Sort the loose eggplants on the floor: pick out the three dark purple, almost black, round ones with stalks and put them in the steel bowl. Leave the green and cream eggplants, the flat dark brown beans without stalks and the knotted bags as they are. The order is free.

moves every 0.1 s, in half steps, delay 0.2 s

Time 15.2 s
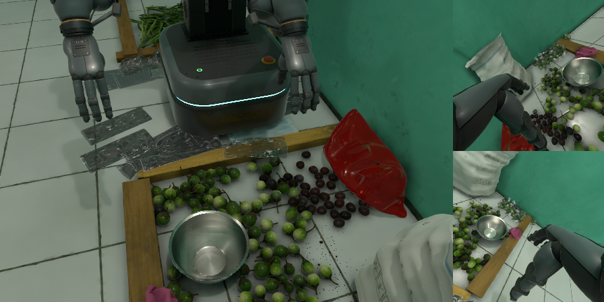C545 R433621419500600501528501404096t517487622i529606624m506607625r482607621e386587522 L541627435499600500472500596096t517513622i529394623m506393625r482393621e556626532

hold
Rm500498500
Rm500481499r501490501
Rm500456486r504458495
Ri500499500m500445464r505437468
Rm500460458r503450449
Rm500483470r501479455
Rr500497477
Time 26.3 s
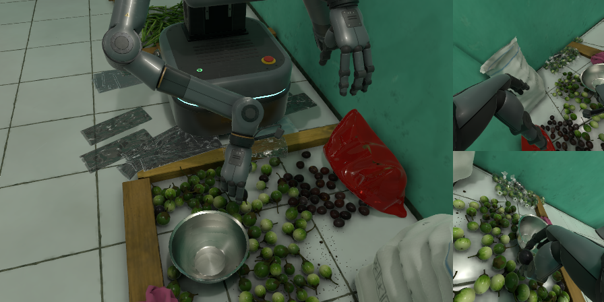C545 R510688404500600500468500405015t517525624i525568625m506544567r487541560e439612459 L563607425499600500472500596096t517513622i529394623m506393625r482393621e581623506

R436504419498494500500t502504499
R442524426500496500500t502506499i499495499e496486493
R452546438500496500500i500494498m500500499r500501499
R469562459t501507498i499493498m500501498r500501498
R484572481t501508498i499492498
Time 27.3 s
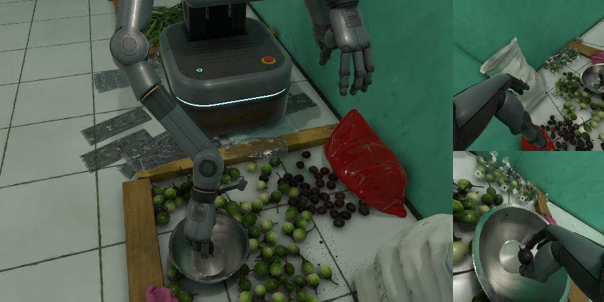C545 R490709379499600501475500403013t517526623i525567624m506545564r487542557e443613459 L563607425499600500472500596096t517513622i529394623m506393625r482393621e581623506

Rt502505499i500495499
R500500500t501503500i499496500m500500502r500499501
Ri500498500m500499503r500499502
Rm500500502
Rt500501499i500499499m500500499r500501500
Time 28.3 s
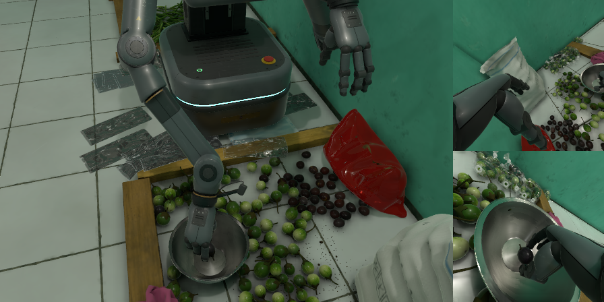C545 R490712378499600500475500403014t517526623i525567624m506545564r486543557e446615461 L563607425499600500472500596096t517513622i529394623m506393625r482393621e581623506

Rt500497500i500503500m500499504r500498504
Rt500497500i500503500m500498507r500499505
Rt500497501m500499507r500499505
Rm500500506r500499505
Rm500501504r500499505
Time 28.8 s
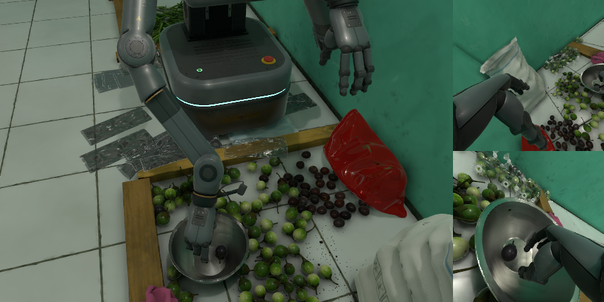C545 R490712378500600500475500403019t517522623i526572624m506543569r487542561e446615461 L563607425499600500472500596096t517513622i529394623m506393625r482393621e581623506

R500496500i500500501m500501503
R500484500m500500502
R500468500e471482488
R498450500e458474486
R496434503e450468486
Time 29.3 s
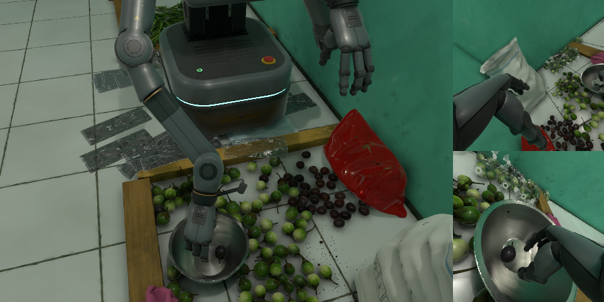C545 R490708379500600500475500403022t517520624i526572625m506544575r487541566e443613459 L563607425499600500472500596096t517513622i529394623m506393625r482393621e581623506

R488422511502492502500e433460492
R476418523505482503500e419452494
R454438542507476505500e407448507
R437464558509472504500
R426486566511470504500
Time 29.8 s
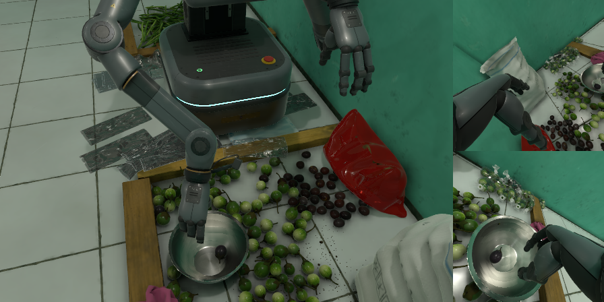C545 R485689384497600502486502401021t517520624i526572625m506544575r487541566e424602458 L563607425499600500472500596096t517513622i529394623m506393625r482393621e581623506

R424494569511470506500
R424500569509470506500
R426502568509470504500
R433512563509472504500e449454531
R442522553509476504500
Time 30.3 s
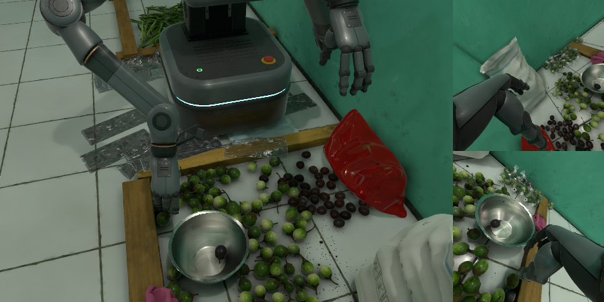C545 R466687400492599508510509401021t517520624i526572625m506544575r487541566e406592466 L563607425499600500472500596096t517513622i529394623m506393625r482393621e581623506

R457534538507482505500
R471540527505486503500
R483538516
R488532511
R493518506
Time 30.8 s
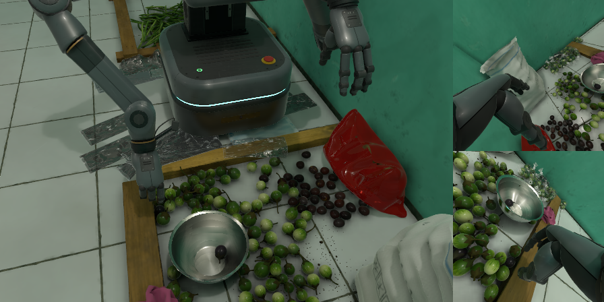C545 R454695412486598512528516405021t517520624i526572625m506544575r487541566e397587472 L563607425499600500472500596096t517513622i529394623m506393625r482393621e581623506

R496506501500500500500
R500500500
hold
R502500500t500504500i500496500
R502512502t500505499i500495499
R505524503t500503500i500497500
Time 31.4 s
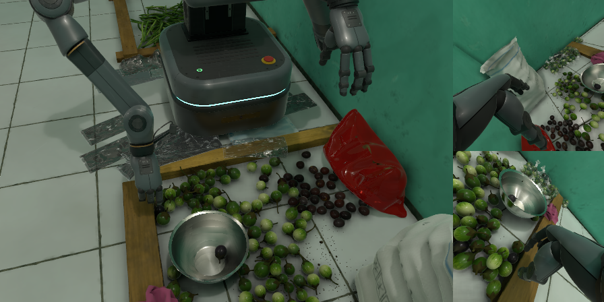C545 R453698413486598512528516405021t517520624i526572625m506544575r487541566e397589473 L563607425499600500472500596096t517513622i529394623m506393625r482393621e581623506

R505530505502498500500
R502528502
R500528502
R500524500
R503516495
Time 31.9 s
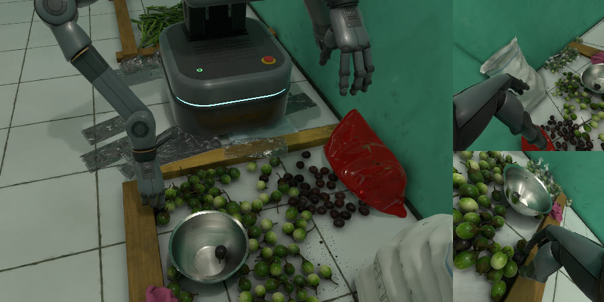C545 R454704414486598513529517406016t517524624i525568625m506544575r487541566e399593473 L563607425499600500472500596096t517513622i529394623m506393625r482393621e581623506

R503506487
R507502484
R505504483498502500500
R505508485494504499500
R503512487491504496500
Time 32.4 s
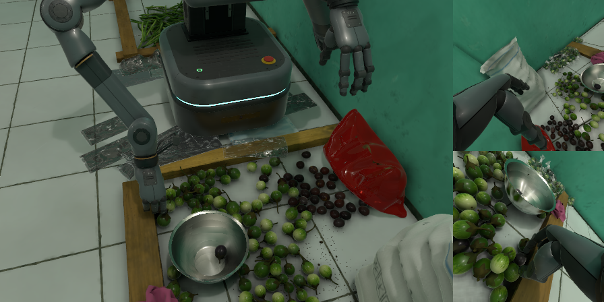C545 R454708412487598513529516406015t517524624i525568625m506544575r487541566e402597472 L563607425499600500472500596096t517513622i529394623m506393625r482393621e581623506

R503512493491502496500i500501500
R503508493491502496500
R503506493
R502506489498500498500
R504506489e509502492
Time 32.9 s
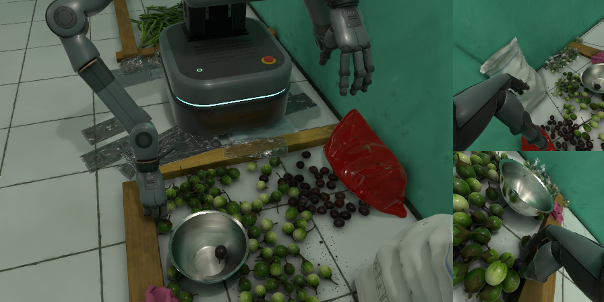C545 R456710408490599506526509404017t517523624i525568625m506544575r487541566e403602474 L563607425499600500472500596096t517513622i529394623m506393625r482393621e581623506

R504506489t500503499
R503508495498496498500t501503499
R501512504496490499500t501503499i500501499
R500518510493486497500t502503500
R500522512493484495500
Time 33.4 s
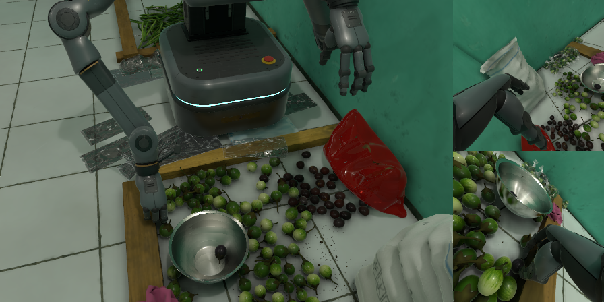C545 R456710406490599505528507404016t515523623i525568625m506544575r487541566e404602473 L563607425499600500472500596096t517513622i529394623m506393625r482393621e581623506

R500516510495488497500t501501501
R498504502t500499501i500500501
Rt500502500i500499500
Rt500506498i499494499m500500498r500500498 L500500500
Rt500503500i500498500m500501500r500499500
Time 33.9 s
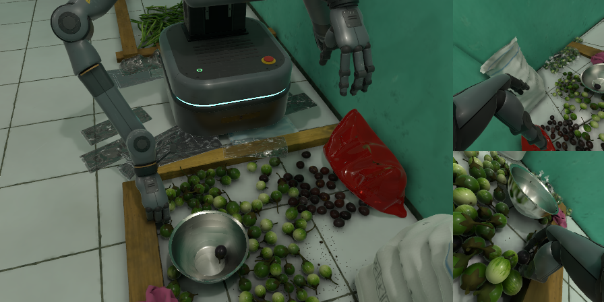C545 R456714407492600500538503407015t517525624i526569625m506544575r487541566e404606477 L563607425499600500472500596096t517513622i529394623m506393625r482393621e581623506

Rt500501500
Rt501505499i500495499m500500499r500500499
Rt501509498i499492498m500500497r500500497
Ri499492498
Rt501509498i499491498m500500497r500500497
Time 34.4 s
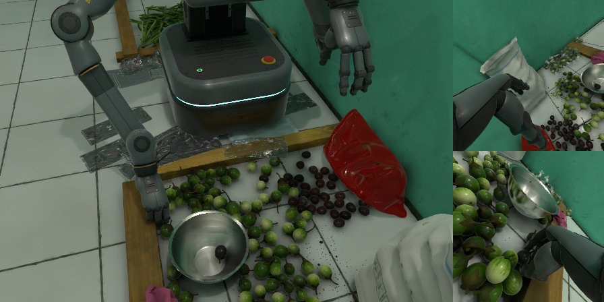C545 R456714407492600500538503407012t517528623i525568625m506544574r487540565e404605477 L563607425499600500472500596096t517513622i529394623m506393625r482393621e581623506

R500498500m500500497r500500497
Rm500500497r500500497
R500498500i499491497m500500497r500500497
R500490500
R500478500t502509498m500500497r500501498
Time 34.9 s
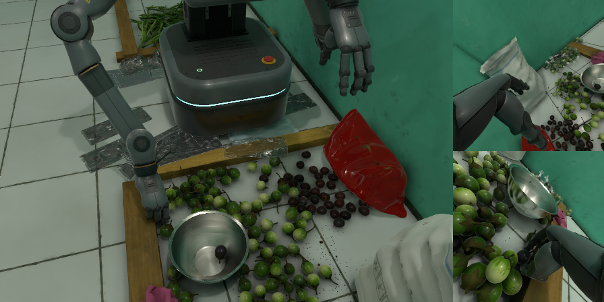C545 R456714407492600500538503407010t516529623i525567625m506544569r487540561e404605477 L563607425499600500472500596096t517513622i529394623m506393625r482393621e581623506

R500462500
R500452500i499492498m500500497r500501499
R500446500
R500446500m500501498r500501499
R500450500e484456491
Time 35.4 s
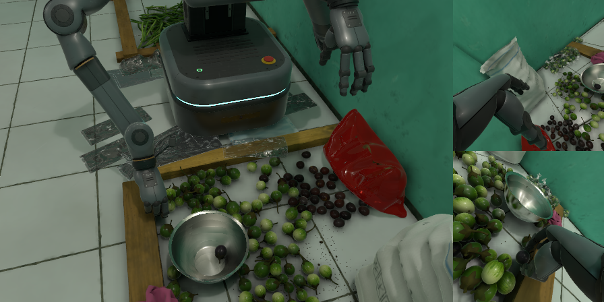C545 R456706407492600500537503407010t516529623i525566624m506544565r487541558e400600476 L563607425499600500472500596096t517513622i529394623m506393625r482393621e581623506

R500460500
R500478500
R500492500
hold
hold
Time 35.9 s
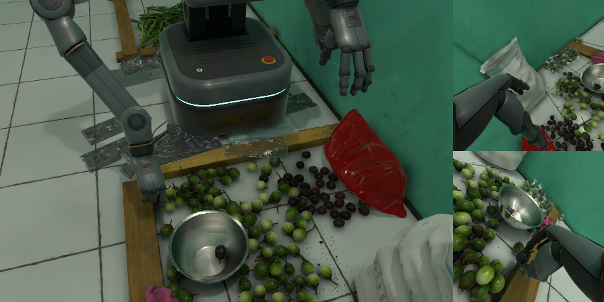C545 R456695407492600500537503407011t516529623i525567624m506545563r487542557e396590475 L563607425499600500472500596096t517513622i529394623m506393625r482393621e581623506

R512486489500502500500
R526472478500504498500
R542466465499504496500
R556472454501504496500
R567480441501506496500
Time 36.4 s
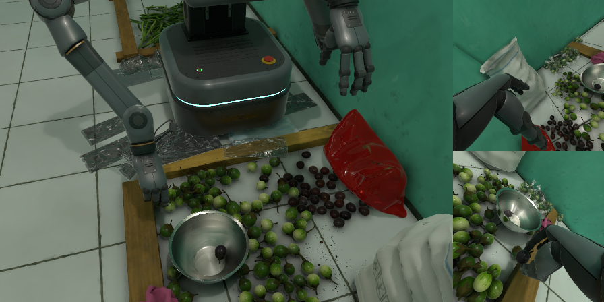C545 R460691404493600500536502407011t516529623i525567624m506545563r487542557e398589472 L563607425499600500472500596096t517513622i529394623m506393625r482393621e581623506

R576490435499508496500t503509498i499491498r500501499e559522451
R578498433499508496500i499490498
R578504433499506494500
R569526439499506494500
R559548449499506496500
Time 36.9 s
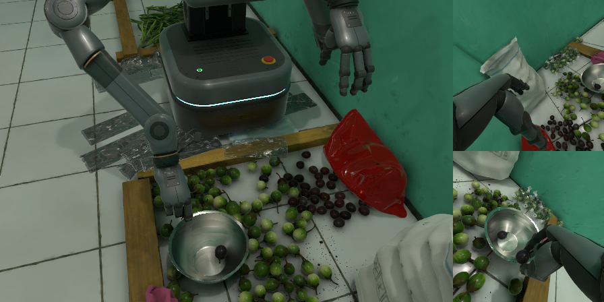C545 R477688389497600500531501405011t517529623i525567625m506545563r486543556e411594462 L563607425499600500472500596096t517513622i529394623m506393625r482393621e581623506

R538568468500504498500
R519574484
R507570494e551540510
R502558498e545532509
R500544498e537528511
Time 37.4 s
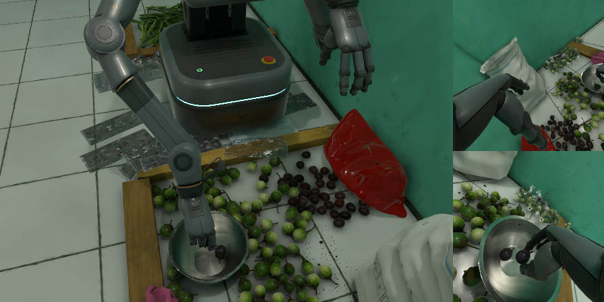C545 R491701378500600501527501404011t517529623i525566625m506545563r486543556e431606457 L563607425499600500472500596096t517513622i529394623m506393625r482393621e581623506

R500534500e529522510
R502518500e515512505
hold
hold
hold
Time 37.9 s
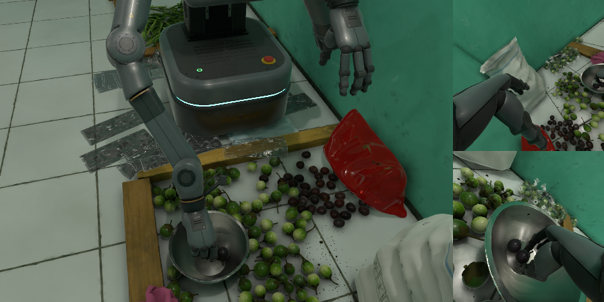C545 R491712377500600500527500404011t517529623i525566625m506545563r486543556e440612459 L563607425499600500472500596096t517513622i529394623m506393625r482393621e581623506

hold
Rt501508498i499492497
Rt501503499i500497499
Rt500499500i500501500
Rt500499500
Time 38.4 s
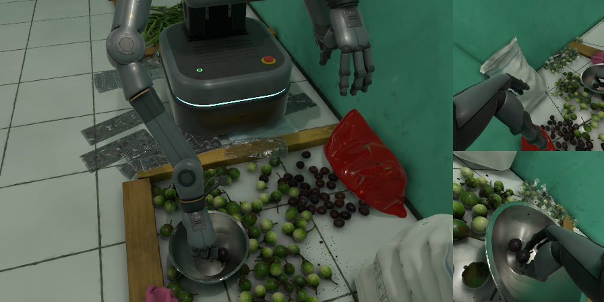C545 R491712377500600500527500404011t517529623i525566625m506545563r486543556e440612459 L563607425499600500472500596096t517513622i529394623m506393625r482393621e581623506

Rt500498500i500501500
Rt500498500i500502500
Rt500495500i500505500m500500501r500500501
Rt500494500i500505500m500499505r500499505
Rt500494500m500500506
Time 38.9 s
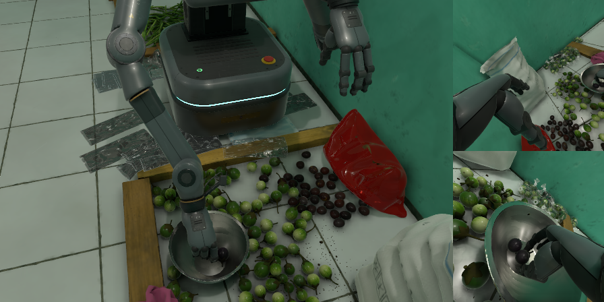C545 R491712377500600500527500404015t517526623i526569625m506545563r486543556e440612459 L563607425499600500472500596096t517513622i529394623m506393625r482393621e581623506

Rm500500506r500499505
Rm500500506r500499505
Rr500499505
R500498500m500499504r500499504
R500486500
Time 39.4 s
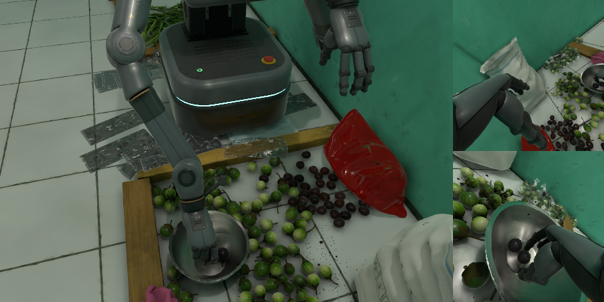C545 R491712377500600500527500404023t517519623i526574625m506545572r487541564e440612459 L563607425499600500472500596096t517513622i529394623m506393625r482393621e581623506

R500472500
R498452500
R498438502
R499422513500494500500
R497414527500486500500e430438490
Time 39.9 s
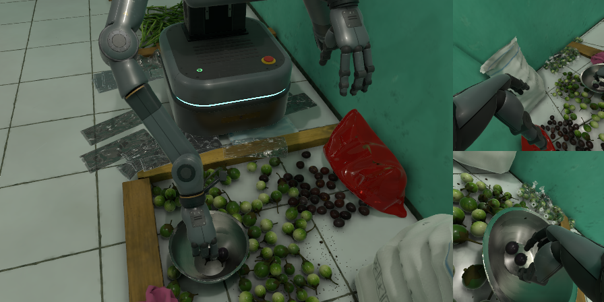C545 R491706377500600500527500404023t517519623i526574625m506544575r487540567e435609458 L563607425499600500472500596096t517513622i529394623m506393625r482393621e581623506

R490426551500478500500
R485450577502474500500
R481474596502470500500
R482486602502470500500
R481494604502470500500e444472534
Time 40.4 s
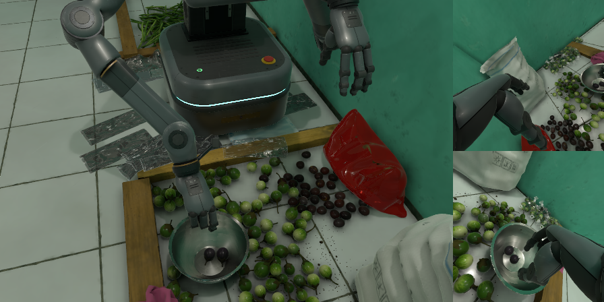C545 R489687388500600499540500408023t517519623i526574625m506544575r487540567e416595458 L563607425499600500472500596096t517513622i529394623m506393625r482393621e581623506

R480496602500470500500e450474535
R483506593500472500500e460482533
R485518585502476500500
R489530566502480500500
R493540544502484500500
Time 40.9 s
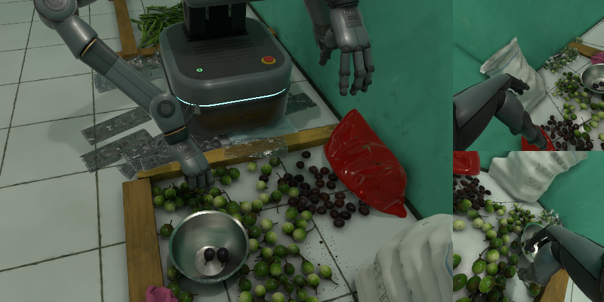C545 R484685417500600499565499424023t517519623i526574625m506544575r487540567e400589470 L563607425499600500472500596096t517513622i529394623m506393625r482393621e581623506

R494540528502490500500
R495534517
R498520509
hold
hold
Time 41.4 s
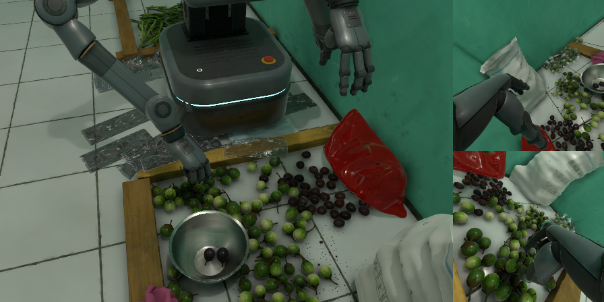C545 R482694426500600500572500431023t517519623i526574625m506544575r487540567e399593473 L563607425499600500472500596096t517513622i529394623m506393625r482393621e581623506

R502512500
R502526500
R502530500
R500530500498500502500
R500530500
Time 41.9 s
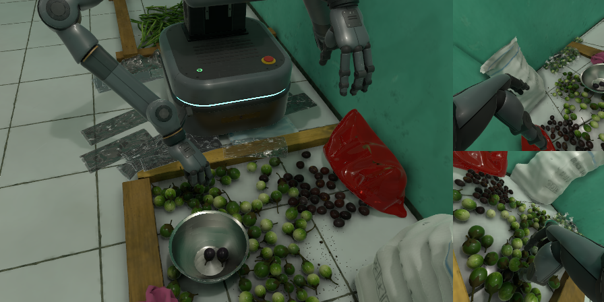C545 R483698427500600500572500431023t517519623i526574625m506544575r487540567e400596474 L563607425499600500472500596096t517513622i529394623m506393625r482393621e581623506

R500528500
R500524500
R502518500
R500514500
R500510500
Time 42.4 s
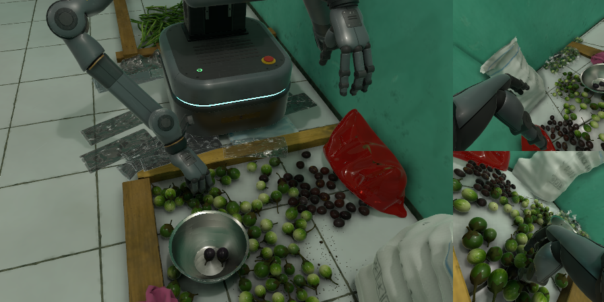C545 R483705427500600500572500431023t517519623i526574625m506544575r487540567e403603476 L563607425499600500472500596096t517513622i529394623m506393625r482393621e581623506

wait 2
R500500500
hold
Rt500502500i500497500
Rt500508500i499492500
Rt500502500i500498500
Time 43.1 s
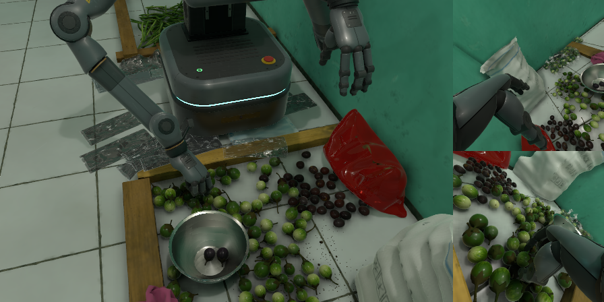C545 R483708427499600500572500431023t517519623i526573625m506544575r487540567e404605477 L563607425499600500472500596096t517513622i529394623m506393625r482393621e581623506

Rt501506499i500495499m500500498r500500499
Rt501509499i499492498m500500497r500500497
Rt501510498i499490497m500500497
Ri499491498m500500497r500500497
Rt501509498i499491498m500500497r500500497
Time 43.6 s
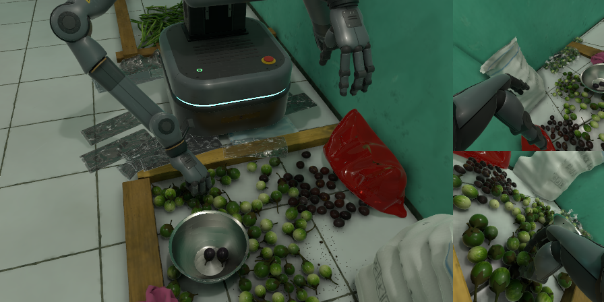C545 R483708427499600500572500431014t517525623i525568625m506544573r487540565e404605477 L563607425499600500472500596096t517513622i529394623m506393625r482393621e581623506

Rm500500497r500500497
R500498500i499491498m500500497r500500497
hold
R500494500m500500497r500501497
R500490500
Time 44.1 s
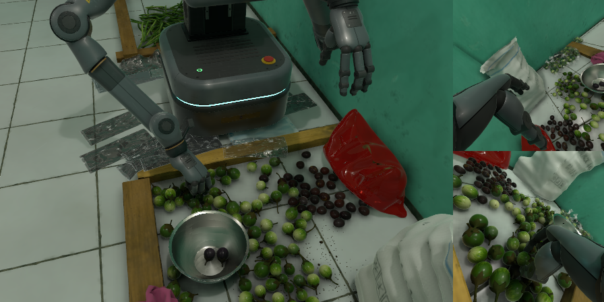C545 R483707427499600500572500431013t516526623i525567625m506544568r487541560e404604476 L563607425499600500472500596096t517513622i529394623m506393625r482393621e581623506

R502490500t502509498m500500497r500501498
R506492499
R511496496
R515500495m500501499r500501499
R513504495
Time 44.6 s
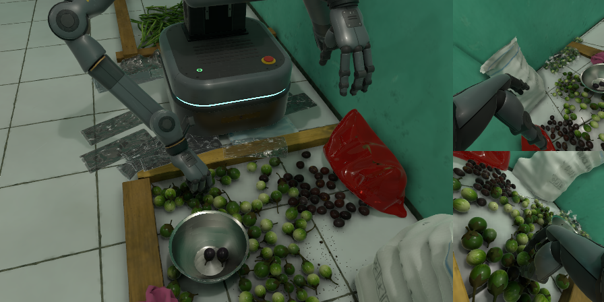C545 R484705426499600500572500431013t516526623i525567625m506544564r487542557e404603475 L563607425499600500472500596096t517513622i529394623m506393625r482393621e581623506

R509508496
R504510499
R502508500
hold
hold
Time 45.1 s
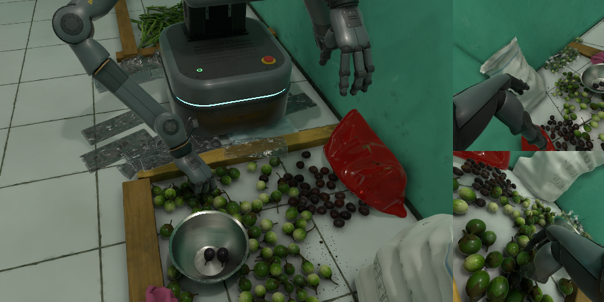C545 R486707425499600500572500431014t516526623i525567625m506545563r486543556e406605475 L563607425499600500472500596096t517513622i529394623m506393625r482393621e581623506

hold
Re500492492
Re503488485
Rt503508499e505486483
Rt502504499i500496499
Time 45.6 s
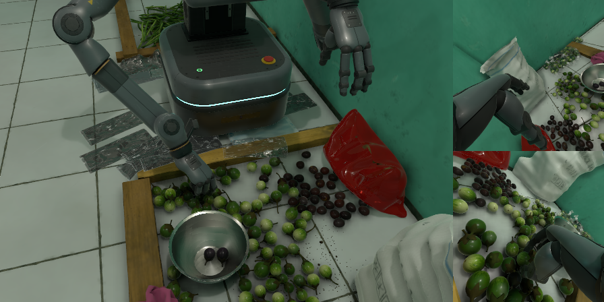C545 R486707425499600500572500431014t516526623i525567625m506545563r486543556e406604473 L563607425499600500472500596096t517513622i529394623m506393625r482393621e581623506

Rt499500500i500501500
Rt499499500
Rt499499500i500502500
Rt500498500i500502500
Rt500497500i500503500
